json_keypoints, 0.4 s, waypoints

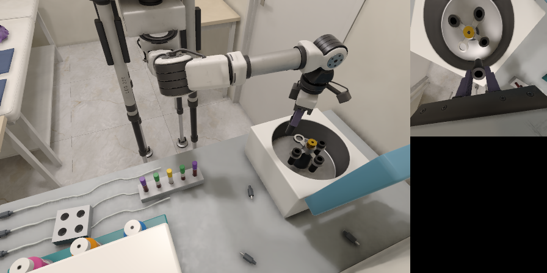R 653 322 266, 0 0 -100, 72 -70 0, 28. Base. Camera 1017 -130 775, -59 24 -77, 35 94 3
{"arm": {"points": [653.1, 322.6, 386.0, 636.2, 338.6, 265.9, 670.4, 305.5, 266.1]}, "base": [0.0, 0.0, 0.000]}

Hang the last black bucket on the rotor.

{"arm": {"points": [652.5, 383.7, 354.4, 639.6, 396.8, 234.3, 666.7, 370.5, 234.4]}, "base": [0.0, -0.2, 0.000]}
